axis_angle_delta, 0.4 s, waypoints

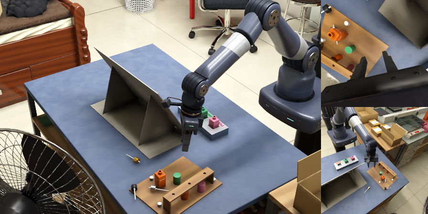R 661 22 98, 16 -1 -99, -57 -81 -8, 42. Base. Camera 1508 997 1150, -50 -65 -57, -79 61 -1

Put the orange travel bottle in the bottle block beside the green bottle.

position: 11.0 3.3 -0.1; rotation: -0.22 -0.15 0.96 27.3
base: 0.0 0.0 0.0
